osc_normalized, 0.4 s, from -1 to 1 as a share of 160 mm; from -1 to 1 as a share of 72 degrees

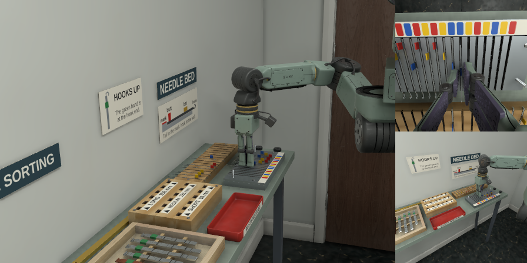R 592 -56 41, 0 0 -100, 1 100 0, 8. Base. Camera 220 1232 523, 37 -89 -28, -93 -37 -3

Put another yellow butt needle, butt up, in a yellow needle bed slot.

[0.056, 0.053, 0.000, 0.000, 0.000, 0.000, 0.85, 0.000, 0.000, 0.000]
